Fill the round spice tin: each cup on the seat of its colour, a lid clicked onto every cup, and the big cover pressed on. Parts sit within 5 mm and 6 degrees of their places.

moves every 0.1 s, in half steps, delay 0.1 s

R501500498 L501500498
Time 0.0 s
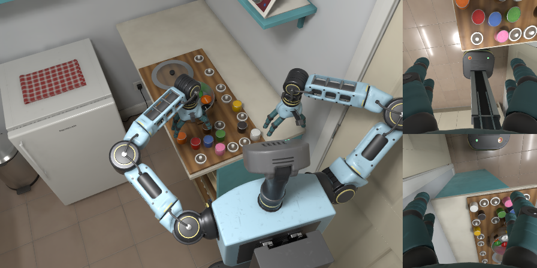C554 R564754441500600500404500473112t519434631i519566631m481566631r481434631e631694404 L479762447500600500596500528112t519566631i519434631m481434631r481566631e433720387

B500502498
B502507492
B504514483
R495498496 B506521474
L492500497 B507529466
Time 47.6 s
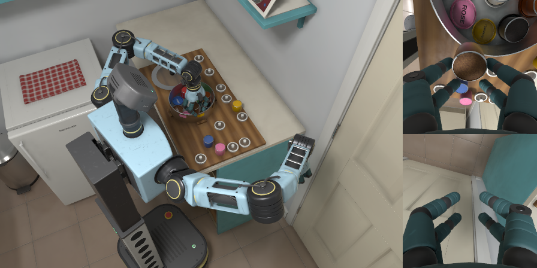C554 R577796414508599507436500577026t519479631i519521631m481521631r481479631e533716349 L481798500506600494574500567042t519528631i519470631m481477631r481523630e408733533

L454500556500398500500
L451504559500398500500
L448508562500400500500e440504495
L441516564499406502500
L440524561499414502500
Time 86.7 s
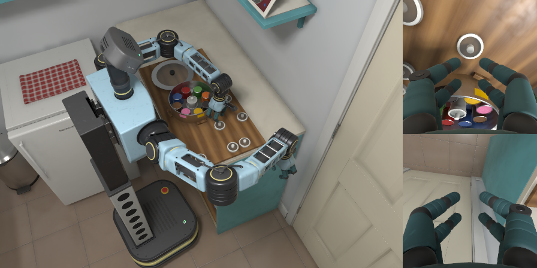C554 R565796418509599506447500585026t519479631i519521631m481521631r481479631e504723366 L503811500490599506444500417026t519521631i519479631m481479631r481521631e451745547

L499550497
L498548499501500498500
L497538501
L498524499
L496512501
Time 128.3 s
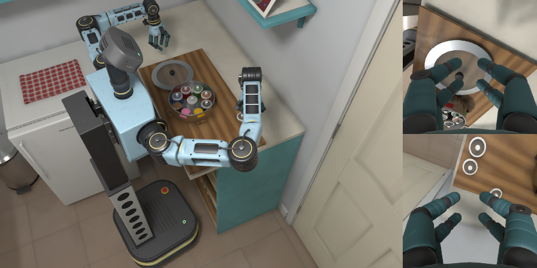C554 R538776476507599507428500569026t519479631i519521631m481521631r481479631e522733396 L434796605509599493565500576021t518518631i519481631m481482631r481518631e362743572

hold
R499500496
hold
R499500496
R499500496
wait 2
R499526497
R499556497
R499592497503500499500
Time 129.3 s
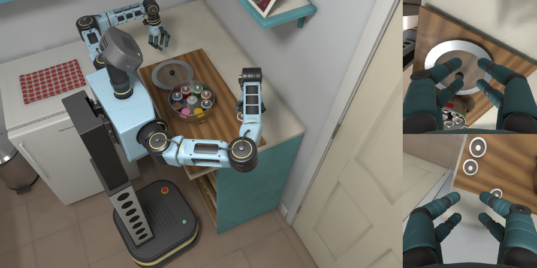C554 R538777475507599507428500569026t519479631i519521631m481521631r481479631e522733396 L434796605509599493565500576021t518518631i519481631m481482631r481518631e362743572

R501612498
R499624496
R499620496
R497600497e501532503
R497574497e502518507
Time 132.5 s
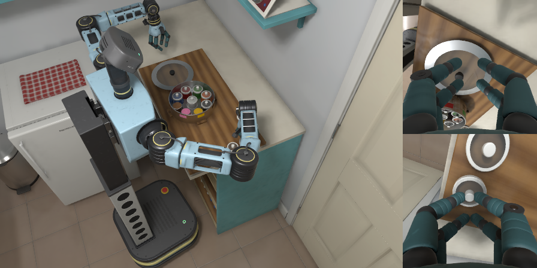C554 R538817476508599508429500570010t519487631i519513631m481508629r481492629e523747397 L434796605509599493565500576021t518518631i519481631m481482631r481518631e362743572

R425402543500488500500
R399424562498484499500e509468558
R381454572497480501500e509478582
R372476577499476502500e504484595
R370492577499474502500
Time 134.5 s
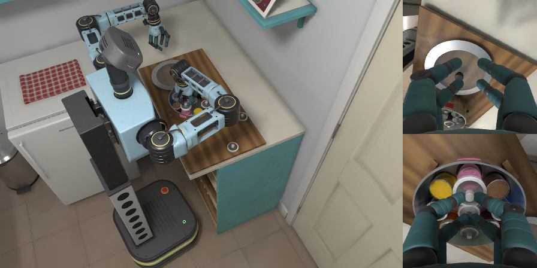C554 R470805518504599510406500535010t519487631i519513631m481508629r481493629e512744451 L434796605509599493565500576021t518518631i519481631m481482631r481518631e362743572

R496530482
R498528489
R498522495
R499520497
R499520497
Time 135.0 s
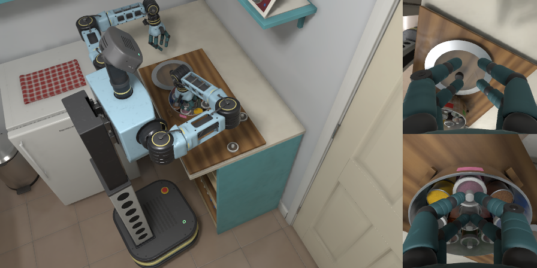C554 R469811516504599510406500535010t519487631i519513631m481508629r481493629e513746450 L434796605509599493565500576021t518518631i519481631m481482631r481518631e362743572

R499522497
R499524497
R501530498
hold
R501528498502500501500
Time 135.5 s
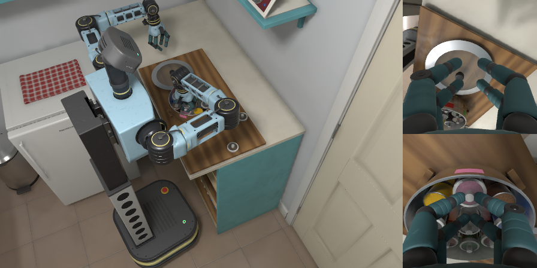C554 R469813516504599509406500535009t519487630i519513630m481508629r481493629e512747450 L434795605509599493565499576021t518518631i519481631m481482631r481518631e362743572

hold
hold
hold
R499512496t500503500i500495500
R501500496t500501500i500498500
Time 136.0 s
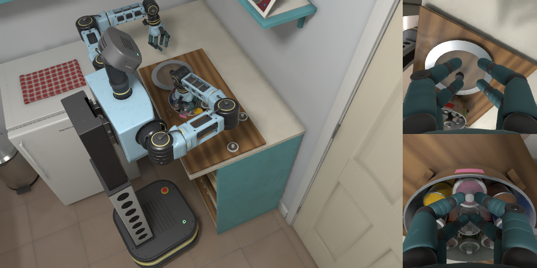C554 R469813516503600509406500535010t519487630i519513630m481508629r481493629e512748450 L434796605509599493565500576021t518518631i519481631m481482631r481518631e362743572

R501496498t500499500i500501500m500501500r500499500
R501492496t500496500i500503500m500504500r500496500
R506472489t500494500i500505500m500506500r500494500 L499496496
R518448479503498499500t500494500i500507500m500510501r500490501
R550444454502494501500t500496501i500505501m500509502r500491502e536466443
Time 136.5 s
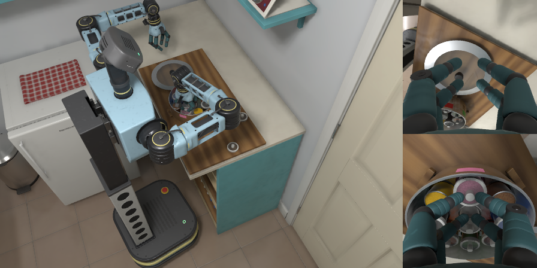C554 R470811516504599510406500535016t519483630i519516630m481511629r481490629e513747449 L434796605509599493565500576021t518518631i519481631m481482631r481518631e362743572

R579454428500488500500m500507502r500493502
R603472409500484500500
R610486401500482500500r500497500
R611494399500480500500m500502500r500498500
R611498399498480499500
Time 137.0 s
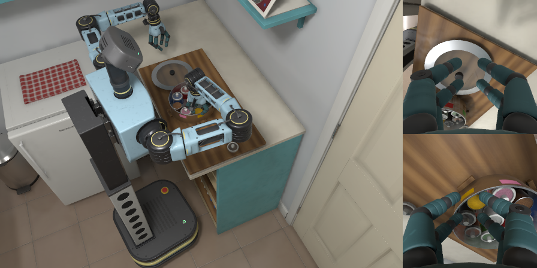C554 R487803501503599511404499527025t519479631i519521631m481520631r481480631e522742428 L434796605509599493565500576021t518518631i519481631m481482631r481518631e362743572

R611502399498480499500
R610506401498480499500
R607518403498482499500
R601528409498486499500
R576542430498490499500
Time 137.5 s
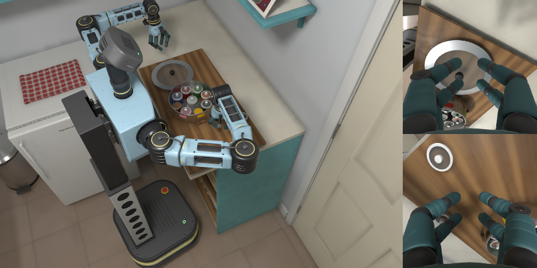C554 R511803480500599512401499512025t519479631i519521631m481521631r481479631e523743398 L434796605509599493565500576021t518518631i519481631m481482631r481518631e362743572

R549546454e489506460
R523534477e495506485
Re499502497
R501504496
hold
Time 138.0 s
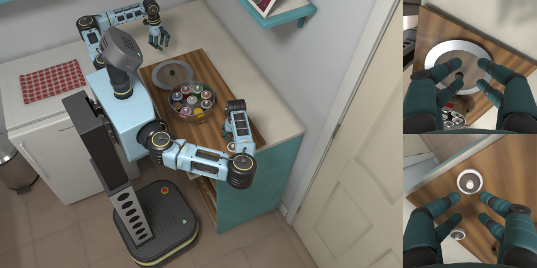C554 R522811470500599511400499507025t519479631i519521631m481521631r481479631e521745388 L434796605509599493565500576021t518518631i519481631m481482631r481518631e362743572

hold
R498520499501500498500
R497540501
R497552501
R498550499
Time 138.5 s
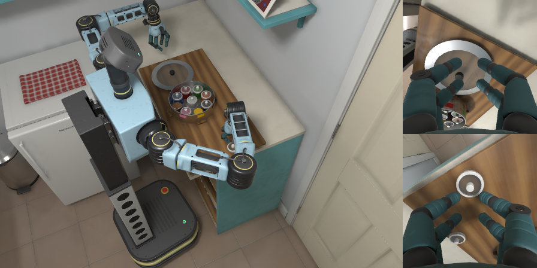C554 R522815471501599511400500507025t519479631i519521631m481521631r481479631e521746389 L434796605509599493565500576021t518518631i519481631m481482631r481518631e362743572

R499538497
R499524497
R499512497
hold
hold
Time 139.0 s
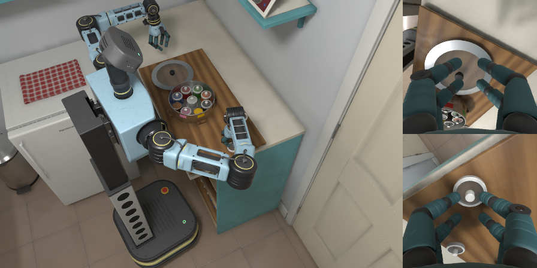C554 R522822471501599511400500507025t519479631i519521631m481521631r481479631e521749390 L434796605509599493565500576021t518518631i519481631m481482631r481518631e362743572

Rt500505500i500495500m500495500r500505500
hold
Rt500505500m500495500
Rt500505500i500495500m500495500r500505500
Ri500495500m500495500r500505500
Rt500503499i500495499m500495499r500505499
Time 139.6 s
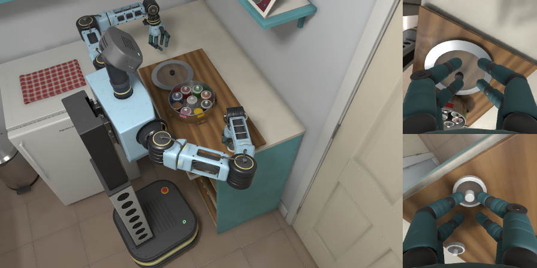C554 R522822471501599511400500507015t519485631i519516631m481516631r481484631e521749390 L434796605509599493565500576021t518518631i519481631m481482631r481518631e362743572

R499496497t500504499i500494498m500494498r500506498
R496472499t500505499i500493498m500494498r500506498
R492440504501498498500
R477412523501496498500i500493498
R458400546500492500500i500494498m500499500r500501500e516462544
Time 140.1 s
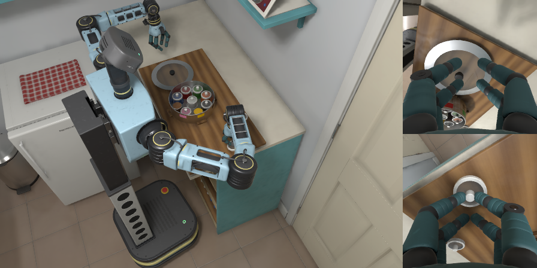C554 R522818471501599511400500507009t519488631i519513631m481508629r481492629e521748390 L434796605509599493565500576021t518518631i519481631m481482631r481518631e362743572

R436412573499488502500e518462579
R421436590497482501500t500503499i500496499m500501501r500499501
R412464604500478500500t500502499i500497499m500502501r500498501
R406482607500476500500m500503501r500497501
R405496606502474501500t500501499i500497499
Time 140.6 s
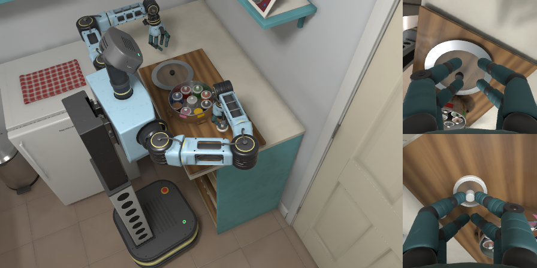C554 R508801487500599510400501496010t519488631i519514631m481508630r481492630e524741407 L434796605509599493565500576021t518518631i519481631m481482631r481518631e362743572

R403502605502476501500i500498499r500498500
R405508604502476501500t500502500i500496499m500500499r500500499
R412514598502480501500t500504499i500494498m500497499r500503499
R429522579502486501500t500505498i500493497m500496498
R451528555502492501500i500493497r500504499
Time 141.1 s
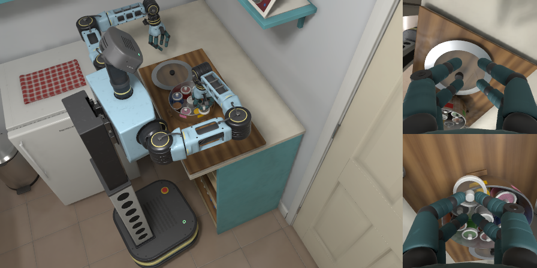C554 R487801511498600510402500478010t519487631i519513631m481510630r481490630e520742436 L434796605509599493565500576021t518518631i519481631m481482631r481518631e362743572

R475522527
hold
Rt500504499i500494498r500501500
R499500497t500503499m500500501r500499500
R499500497502500501500
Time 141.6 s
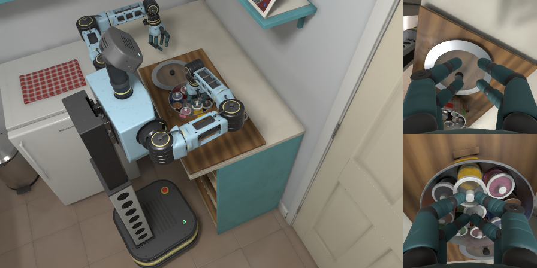C554 R481805519498599510403500475009t519488631i519513631m481507629r481493629e516744445 L434796605509599493565500576021t518518631i519481631m481482631r481518631e362743572

R499502497
R502512488t500504499
R506524479
R504528478
R503526486
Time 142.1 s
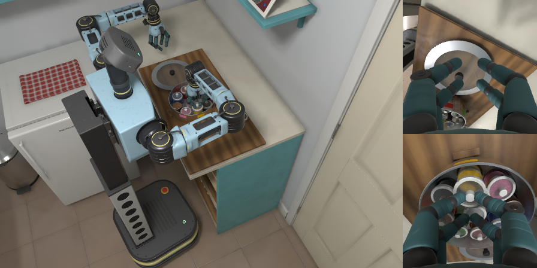C554 R481807518497599511403500475009t519488631i519513631m481508630r481492629e516745443 L434796605509599493565500576021t518518631i519481631m481482631r481518631e362743572

R500522494
R499520497
R499520497t500503499i500495499m500501500
R499522497i500496499r500499501
R499526497m500502500
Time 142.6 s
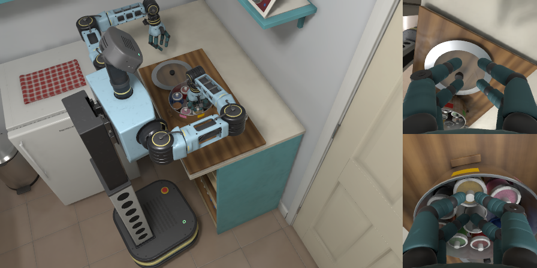C554 R481812516497599510403500475009t519488631i519513631m481508630r481492629e517747442 L434796605509599493565500576021t518518631i519481631m481482631r481518631e362743572

R501530498i500495499m500500499r500501500
Rt500504499
Ri500495499m500499500
Rt500505499i500494499m500498500r500502499
Ri500493498
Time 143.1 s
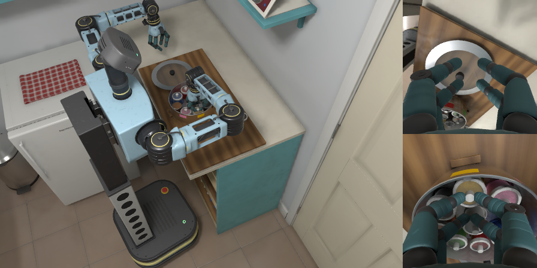C554 R481813516498600509403501475009t519487630i519513630m481508629r481492630e516748443 L434795605509599493565499576021t518518631i519481631m481482631r481518631e362743572

Rm500498499
R501524496t500504499i500495499
R501512496t500501500i500498500m500499500r500501500
R501500496t500499500i500501500m500502500r500499500e505492493
R501496496t500496500i500503500m500504500r500496500e504492495 Le502498501
R501492496t500494500i500505500m500506500r500494500
R503470497t500491501i500508501m500510501r500490501
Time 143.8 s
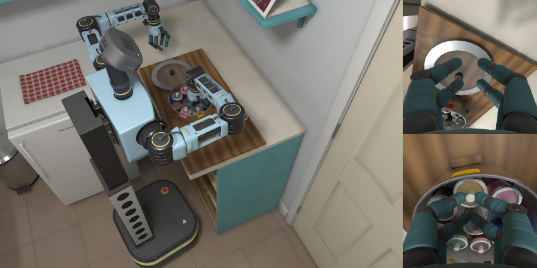C554 R481813516498600509403500475012t519487630i519515630m481509629r481492629e517747443 L434796605509599493565500576021t518518631i519481631m481482631r481518631e362744572

R515448495502502501500t500495501i500505501m500510501r500490501
R555442494502508501500m500507501
R599454495500514500500m500504501r500496501
R630474494500522500500m500502501r500498501
R641486493500526500500
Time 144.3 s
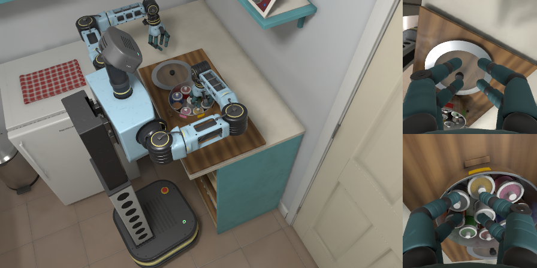C554 R490804516498599511402500479025t519479631i519521630m481519630r481480630e519743439 L434796605509599493565500576021t518518631i519481631m481482631r481518631e362743572

R643496492503528499500
R643504492503530499500
R637516492501526498500
R628528493501522498500
R596542494501516498500
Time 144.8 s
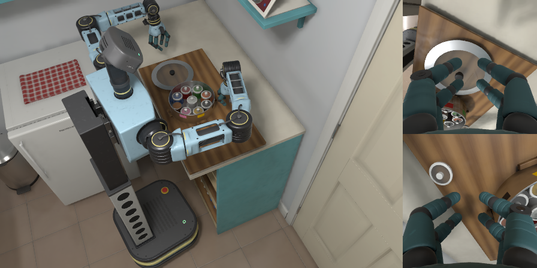C554 R522803515499599511400499499025t519479631i519521631m481521631r481479631e521743432 L434796605509599493565500576021t518518631i519481631m481482631r481518631e362743572

R561546494
R527534495
R510516497
hold
hold
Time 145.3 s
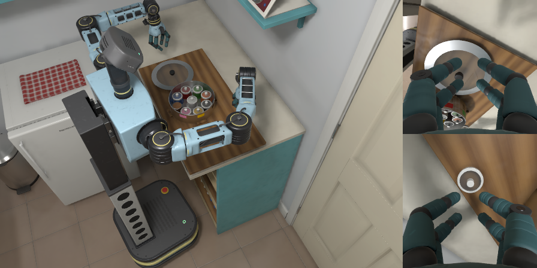C554 R536811515500599512400500506025t519479631i519521631m481521631r481479631e521747433 L434796605509599493565500576021t518518631i519481631m481482631r481518631e362743572

hold
R497520497500502500500
R496540494498502499500
R496552494
R498548495
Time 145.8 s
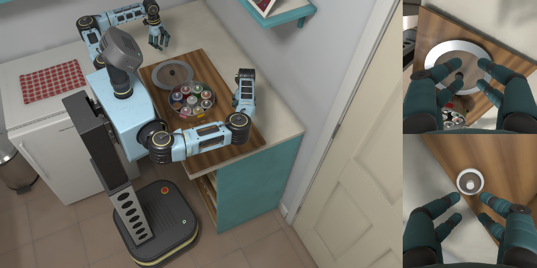C554 R535814514501599511400500507025t519479631i519521631m481521631r481479631e521749433 L434796605509599493565500576021t518518631i519481631m481482631r481518631e362743572

R499538496
R499524497
R499512497
hold
hold
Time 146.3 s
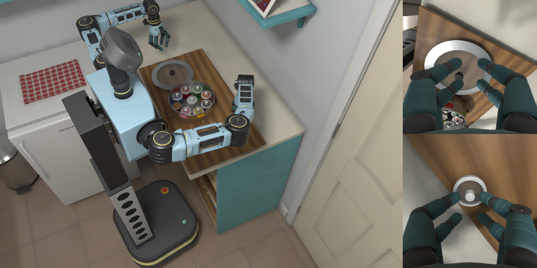C554 R535822514501599511400500507025t519479631i519521631m481521631r481479631e520752434 L434796605509599493565500576021t518518631i519481631m481482631r481518631e362743572

Ri500500501
hold
Rt500504501i500496501m500495500r500505500
Rt500504500i500495500
Rt500505500i500495500m500495500r500505500
Rt500505500i500494500m500495500r500505500
Rt500503500i500495500m500496500r500504500
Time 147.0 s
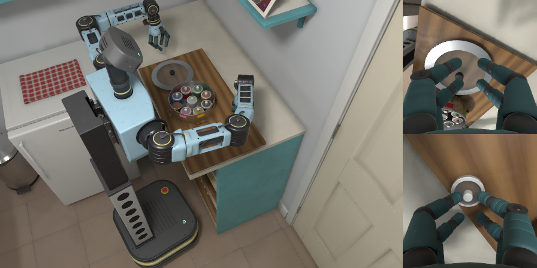C554 R535822514501599511400500507018t519483631i519517631m481516631r481484631e520752434 L434796605509599493565500576021t518518631i519481631m481482631r481518631e362743572

Rt500502499i500495498m500496498r500504498
R499496497t500502498i500495497m500495497r500505497
R494472498t500505499i500494498m500494498r500507498
R488440498502502501500t500505499r500505499
R463414504502504501500
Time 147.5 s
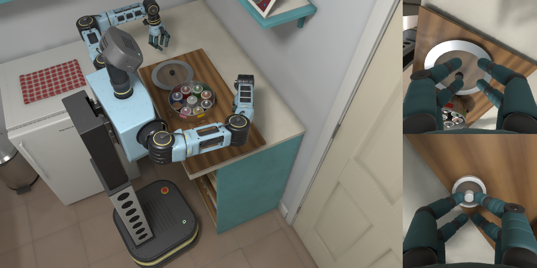C554 R535821514501599511400500507010t519486630i519512630m481510629r481490629e520752434 L434796605509599493565500576021t518518631i519481631m481482631r481518631e362743572

R433404510500508500500
R399420515500512500500i500494498
R376444519500516500500
R365472521499518502500e486478533
R360486522499522502500
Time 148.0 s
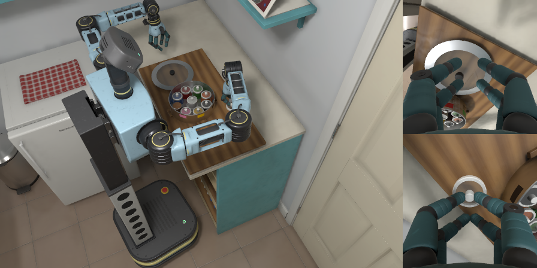C554 R519804517502599511401501514010t519487631i519513631m481508629r481493629e521744434 L434796605509599493565500576021t518518631i519481631m481482631r481518631e362743572

R360496522499524502500
R358498521499524502500
R360500522499522502500
R360500522502522501500
R363504521502520501500
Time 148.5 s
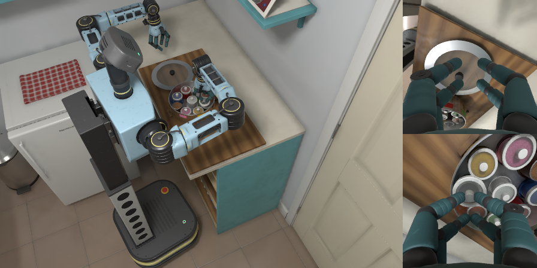C554 R488802523504599510405501531010t519487631i519513631m481508629r481493629e515741446 L434796605509599493565500576021t518518631i519481631m481482631r481518631e362743572

R370506519501518503500
R393512515501512503500
R422516510501508503500
R456514505
hold
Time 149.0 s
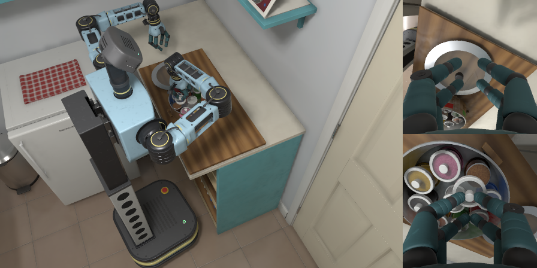C554 R462804527505599510410500543010t519487631i519513631m481508629r481493629e504742460 L434796605509599493565500576021t518518631i519481631m481482631r481518631e362743572

R497500497500500500500
hold
hold
R493512489
R490524481
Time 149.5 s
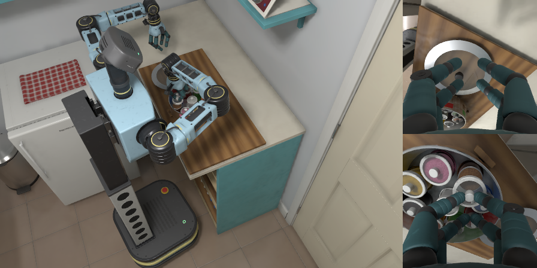C554 R460805528505599510410500543010t519487631i519513631m481508629r481493629e503742461 L434796605509599493565500576021t518518631i519481631m481482631r481518631e362743572

R492530482
R497528490
R499522496
R499520497
R499520497
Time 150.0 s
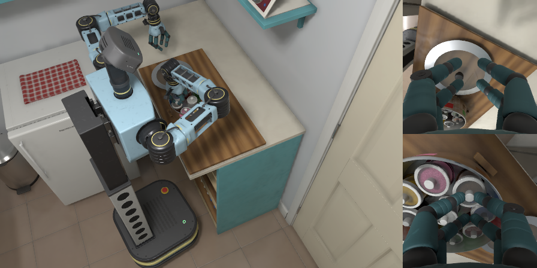C554 R459811526505599510410500543010t519487631i519513631m481508629r481493629e503745461 L434796605509599493565500576021t518518631i519481631m481482631r481518631e362743572

R499522496
R499524496
R501528496
R501526498
R501526498
